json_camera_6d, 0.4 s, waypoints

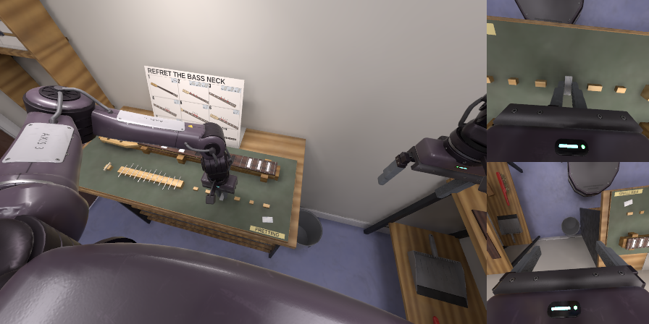R 380 52 418, 0 58 81, -96 -22 16, 110. L -78 120 697, 0 58 82, -97 -21 15, 15. Base. Head 16 54. Camera 676, 0 -58 -82
{"right": {"position": [0.380, 0.052, 0.418], "rotation": [-0.269, 0.784, -0.559, -0.963, -0.219, 0.156], "gripper": 0.110}, "left": {"position": [-0.078, 0.120, 0.697], "rotation": [-0.254, 0.791, -0.557, -0.967, -0.205, 0.150], "gripper": 0.015}, "base": [0.000, 0.000, 0.000], "head": [0.272, 0.950]}

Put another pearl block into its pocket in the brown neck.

{"right": {"position": [0.380, 0.052, 0.419], "rotation": [-0.269, 0.785, -0.559, -0.963, -0.218, 0.157], "gripper": 0.110}, "left": {"position": [-0.077, 0.118, 0.696], "rotation": [-0.254, 0.791, -0.556, -0.967, -0.205, 0.150], "gripper": 0.000}, "base": [0.000, 0.000, 0.000], "head": [0.272, 0.950]}
